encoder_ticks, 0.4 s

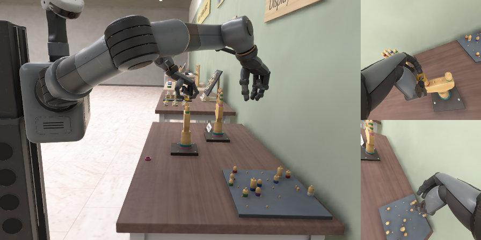R joints 101 76 -83 97 97 -60 24, 661 -204 1042, 0 1 -100, 93 37 0, 22, tips 17 27 123, 25 66 125, 6 66 124, -13 40 67. L joints 80 87 -64 112 -94 62 -127, 546 163 971, 0 -20 -98, -100 -3 0, 10, tips 17 -28 107, 25 -64 109, 6 -45 63, -14 -42 56. Torso joints 511. Base. Camera 223 -974 1156, 24 94 -23, 97 -25 3
3201,2907,1109,3153,3156,1365,2326,22,17,27,123,25,66,125,6,66,124,-13,40,67,2957,3043,1323,3318,973,2756,606,10,17,-28,107,25,-64,109,6,-45,63,-14,-42,56,511,0,0,2048

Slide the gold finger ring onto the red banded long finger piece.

3201,2907,1109,3153,3156,1365,2326,22,17,26,123,25,66,125,6,65,124,-13,40,66,2955,3040,1321,3319,967,2754,611,0,18,-33,106,25,-58,106,6,-44,64,-13,-42,57,511,0,0,2048
